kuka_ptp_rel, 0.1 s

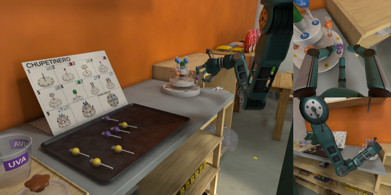R joints 37 14 112 63 -77 84, 570 -185 924, 79 -15 -59, -42 -83 -36, 35, tips 0 -26 153, 22 13 153, -22 13 152. Torso joints 600. Base. Camera -341 796 1237, 79 -51 -33, -55 -84 -1

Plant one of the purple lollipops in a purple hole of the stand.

PTP_REL {A1 -2.49, A2 3.15, A3 0.50, A4 -7.26, A5 -2.42, A6 11.10}
GRIP(34.2)
